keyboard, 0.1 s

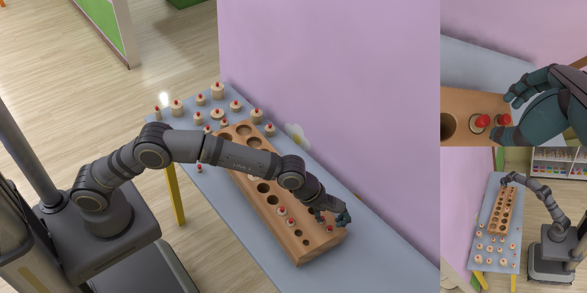R 249 847 508, 4 100 -4, 97 -5 -22, 33, tips 13 15 104, 21 60 105, 6 62 105. Base. Camera 939, -3 74 68, 100 4 0

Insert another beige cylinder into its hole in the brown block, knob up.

> a6 w22 q2 index -1 0 0
